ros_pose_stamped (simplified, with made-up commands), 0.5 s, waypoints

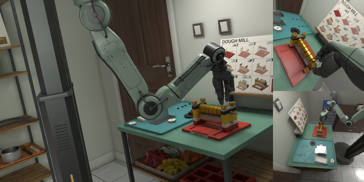R 590 74 933, 0 -1 -100, 65 76 -1, 33, tips 20 30 149, 31 82 150, 8 82 149, -13 48 80. Base. Camera -1 -1158 1300, 16 97 -20, 97 -19 -16
pose: {position: {x: 0.5896, y: 0.0740, z: 0.9333}, orientation: {x: 0.350, y: 0.937, z: -0.005, w: 0.002}}
gripper: {position: 0.0330}
thumb: {thumb_x: 0.0196, thumb_y: 0.0299, thumb_z: 0.1486}
index: {index_x: 0.0310, index_y: 0.0822, index_z: 0.1500}
middle: {middle_x: 0.0081, middle_y: 0.0819, middle_z: 0.1494}
ring: {ring_x: -0.0132, ring_y: 0.0483, ring_z: 0.0797}
base: {forward: 0.0000, left: 0.0000, turn_left: 0.000}

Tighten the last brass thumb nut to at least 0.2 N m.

pose: {position: {x: 0.5887, y: 0.0739, z: 0.9318}, orientation: {x: 0.332, y: 0.943, z: -0.001, w: 0.001}}
gripper: {position: 0.0333}
thumb: {thumb_x: 0.0198, thumb_y: 0.0297, thumb_z: 0.1486}
index: {index_x: 0.0309, index_y: 0.0825, index_z: 0.1500}
middle: {middle_x: 0.0081, middle_y: 0.0812, middle_z: 0.1493}
ring: {ring_x: -0.0133, ring_y: 0.0484, ring_z: 0.0790}
